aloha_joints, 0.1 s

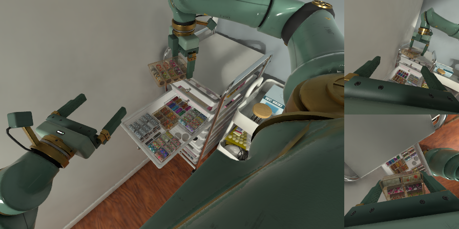R joints 87 72 -73 105 128 -119 1, 451 -404 990, -1 0 -100, -95 31 1, 98. L joints 28 12 -42 123 -153 52 -24, 434 -96 1037, 42 -90 -10, -91 -42 0, 110. Torso joints 307. Camera 132 -51 1334, 44 -41 -80, -69 -72 0
[0.494, 0.201, -0.725, 2.151, -2.673, 0.908, -0.418, 1.00, 1.510, 1.256, -1.281, 1.826, 2.241, -2.081, 0.011, 0.89, 0.307]

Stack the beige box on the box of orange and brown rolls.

[0.453, 0.301, -0.624, 2.199, -2.607, 0.868, -0.418, 1.00, 1.502, 1.197, -1.327, 1.874, 2.186, -2.017, 0.309, 0.80, 0.307]
